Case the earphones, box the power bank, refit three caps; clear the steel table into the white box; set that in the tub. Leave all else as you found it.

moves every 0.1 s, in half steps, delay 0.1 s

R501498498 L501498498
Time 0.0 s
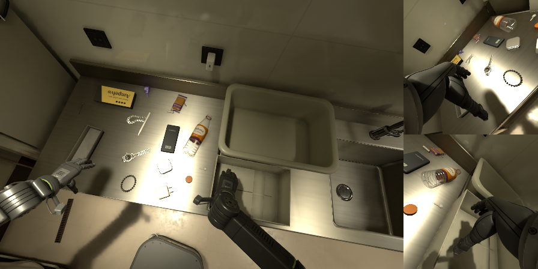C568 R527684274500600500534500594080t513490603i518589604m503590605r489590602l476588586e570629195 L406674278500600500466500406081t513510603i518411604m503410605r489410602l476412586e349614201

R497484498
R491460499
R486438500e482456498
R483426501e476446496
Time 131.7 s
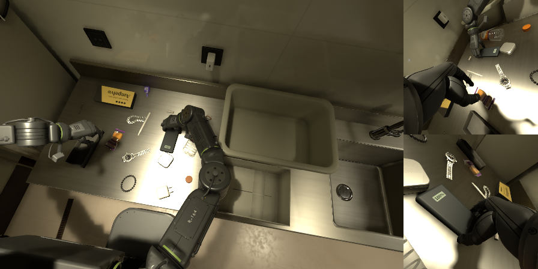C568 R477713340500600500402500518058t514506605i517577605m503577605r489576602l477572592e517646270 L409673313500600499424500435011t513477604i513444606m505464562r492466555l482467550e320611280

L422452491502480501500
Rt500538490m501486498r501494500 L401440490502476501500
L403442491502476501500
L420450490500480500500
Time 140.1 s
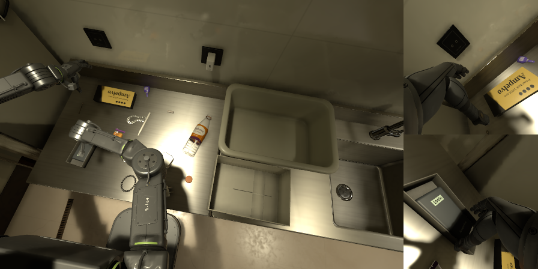C568 R383705327506598519403501526078t513494604i517584606m504585605r490585602l477584588e468649281 L388668378503599517480517403081t513516599i517405601m503404602r490403598l477406581e335613291

Lt500502500m500499500
Li500497499
R501492498
R504470498500502500500
R511442495499506502500
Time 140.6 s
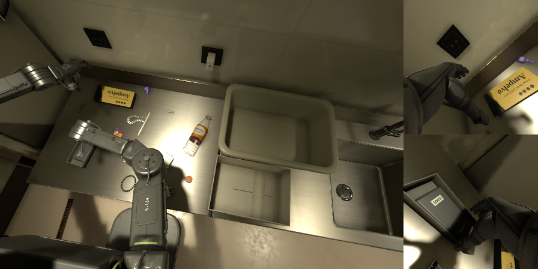C568 R383704327506598519404501526077t513494604i517584606m504584605r490585602l477584588e468648281 L388668378503599517480517403081t513517600i518404601m503404602r490403598l477406581e335613291

R535418487498514503500
R564406480495524504500
R598408471494530506500
R621420465494534506500
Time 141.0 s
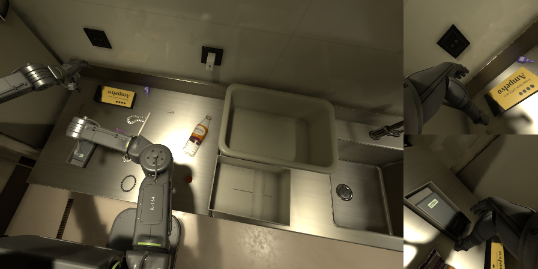C568 R391691325506598517407500536077t513494604i517584606m504584605r490585602l477584588e480642283 L388668378503599517480517403081t513517600i518404601m503404602r490403598l477406581e335613291

R639434460491536506500e639470482
R647446456491538506500e640472470
R652456455491538506500
R654462453491538506500 L501502498
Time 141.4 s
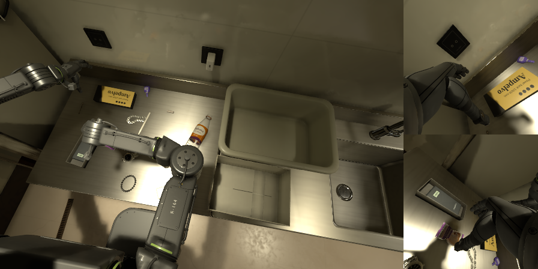C568 R410682320505599512415498552077t513494604i517584606m504584605r490585602l477584588e497639281 L388668378503599517480517403081t513517600i518404601m503404602r490403598l477406581e335613291

R655468454491536506500 L504518501
R655474454489536505500 L507540504
R655478454489536505500e622486410 L509570511
R655480454489538505500e618484398 L512596515
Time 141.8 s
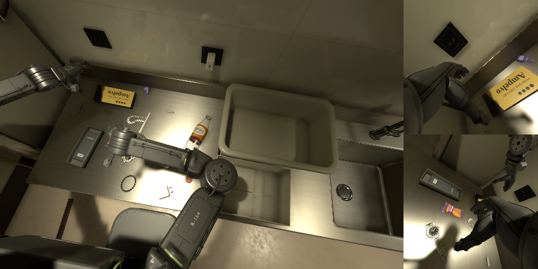C568 R438677312503600506429498570077t513494604i517584606m504584605r490585602l477584588e524637267 L389674379503599516480517403081t513517600i518404601m503403602r490403598l477406581e336616292

R655482454489538505500e610482388 L512610518
R650486455492536504500e596482384 L513612516503500499500
R626490461492530504500 L511596512
R598492469493522503500 L506574509
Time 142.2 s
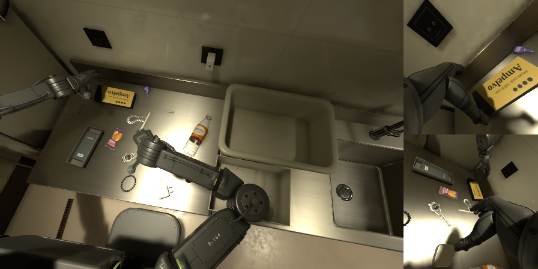C568 R461674306500600502444499583077t513494604i517584606m504584605r490585602l477584588e540634249 L391691382503599517480517403081t513517600i518404601m503403602r490403598l477406581e342625296

R562496479494514501500 L504546505
hold
hold
hold
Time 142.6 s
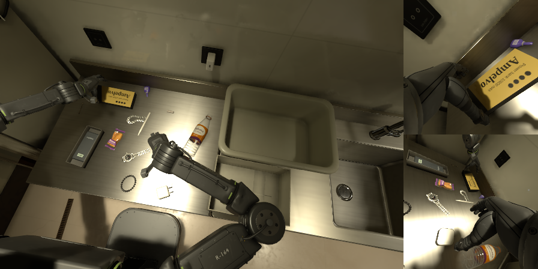C568 R469674303500600500449500586077t513494604i517584606m504584605r490585602l477584588e544633242 L391697383503598517480518404081t513517600i518404601m503403602r490403598l477406581e344629297

hold
hold
L511520498
L522540500501500498500
L524558504
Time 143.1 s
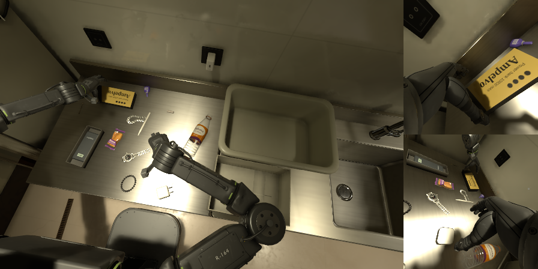C568 R469674303500600500449500586077t513494604i517584606m504584605r490585602l477584588e544633242 L392699383503598517480518404081t513517600i518404601m503403602r490403598l477406581e345629297

L517560507
L508544506
L503524499
hold
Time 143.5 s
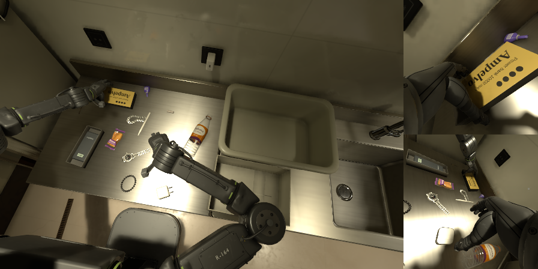C568 R469674303500600500449500586077t513494604i517584606m504584605r490585602l477584588e544633242 L395708385504598518481518404081t513517600i518404601m503403602r490403598l477406581e350636298

hold
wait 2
Lt500494503i500506503m500506503r500505503l500509506
hold
Lt500494503i500506503m500506503r500505503
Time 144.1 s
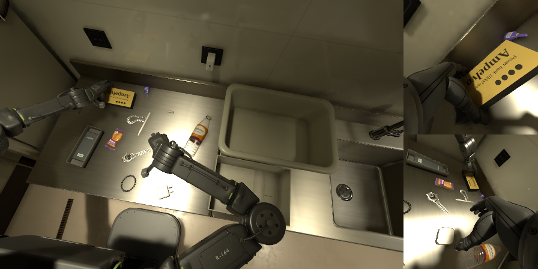C568 R469674303500600500449500586077t513494604i517584606m504584605r490585602l477584588e544633242 L395708385504598518481518404081t513516600i518405601m503404603r490404599l477408583e350637298

Lt500494502i500505502m500506501r500505502
Lm500506501r500505501
Lt500496501i500503501m500505500r500505500
Lt500499500i500498499m500505500r500505500l500497498
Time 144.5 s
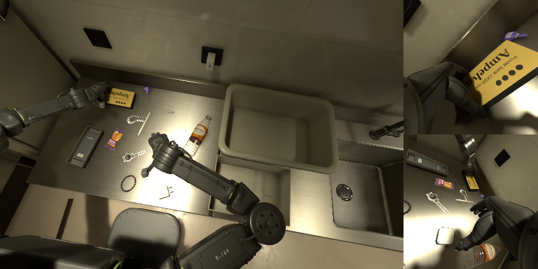C568 R469674303500600500449500586077t513494604i517584606m504584605r490585602l477584588e544633242 L395708385504598518480518404081t513508604i518412604m503414606r490412602l477415587e350637298

Lt500504499i500497499m500504500r500505500
Lt500493502i500505502m500499500r500505500l500497498
Lt500485503i500510503m500500501l500498499
Lt500479503i500513503m500502500l500498499
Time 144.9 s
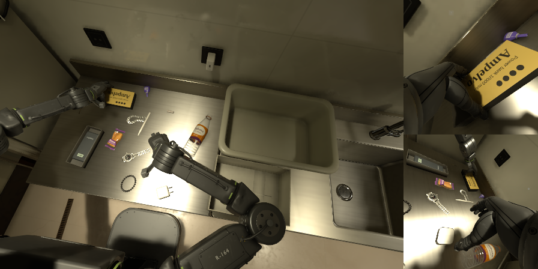C568 R469674303500600500449500586077t513494604i517584606m504584605r490585602l477584588e544633242 L395708385504598518480518404081t513509604i518412605m503415605r490417602l476412585e350637298

Li500510502m500504500r500504501
Lt499483502r500505501l500501501
Ll500502501
hold
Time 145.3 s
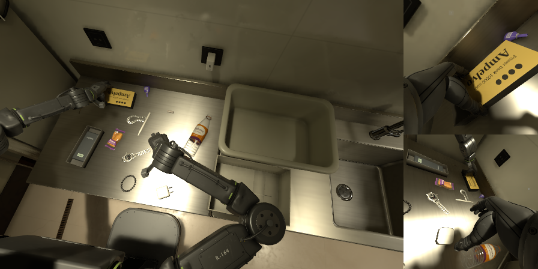C568 R469674303500600500449500586077t513494604i517584606m504584605r490585602l477584588e544633242 L395708385504598518481518404077t514505605i518415605m503416605r489416602l476411585e350637298

hold
L499472497502502501500l500498499e497478501
L497446493502508501500
L494432472498530503500
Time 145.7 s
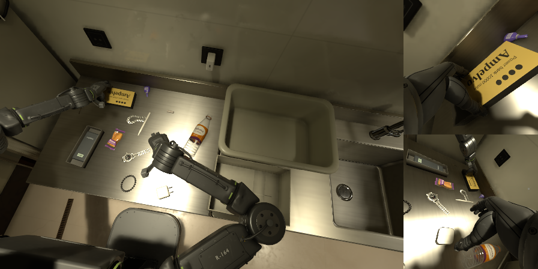C568 R469674303500600500449500586077t513494604i517584606m504584605r490585602l477584588e544633242 L395705385503598518479519404077t513505605i518415605m503416605r489416602l476410585e349634298

L489436445497552505500t499485502l500501501
Re498500503 L485452418494572508500e423452471
L480468400494582508500e411478460
L479482390493586510500e413504454
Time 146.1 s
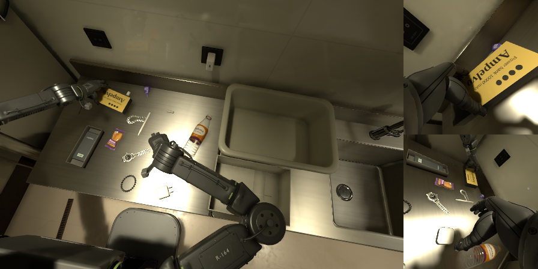C568 R469674303500600500449500586077t513494604i517584606m504584605r490585602l477584588e544633242 L393697376504599515453515413077t513505605i518415605m503416605r489416602l476411585e341627295

L480488386494590508500e418524450
L482494382494592508500
L482496382493594507500
L482502382493592507500
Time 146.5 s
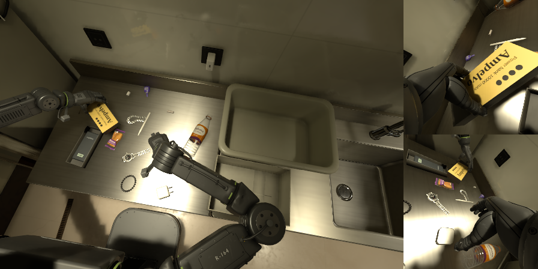C568 R469674303500600500449500586077t513494604i517584606m504584605r490585602l477584588e544633242 L390696358504599509418508444077t513505605i518415605m503416605r489416602l476412585e328628288

L481504384493592507500
L481508384493592507500e479516481
L501498496500502500500
L501498496
